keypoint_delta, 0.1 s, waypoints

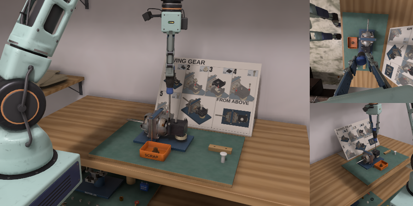R 50 234 991, -1 100 -2, 6 2 100, 31. Base. Camera 533, 0 34 94, 100 0 0

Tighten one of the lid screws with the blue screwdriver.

R500514500502501531498500470 B500500500
